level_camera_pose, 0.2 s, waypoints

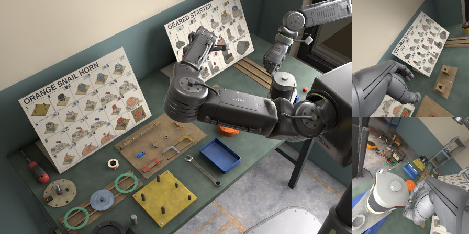R 362 984 1109, 2 100 2, -66 3 -75, 1, tips 15 29 90, 16 48 91, 5 37 62, -8 34 55, -18 33 49. L 65 893 1051, 0 100 0, 25 0 -97, 37, tips 13 -14 105, 20 -64 105, 6 -64 106, -8 -34 55, -18 -32 50. Base. Camera 1164, -1 74 67, 100 1 0
R591746527502600502434503425001t500500500i500500500m500500500r500500500l500500500 L516723513500600500525500403037t500500500i500500500m500500500r500500500l500500500 B500500500

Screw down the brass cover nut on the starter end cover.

R591746528502600502411503454000t501508496i502492495m500500497r500500498l501500498 Lt501500500l500500499
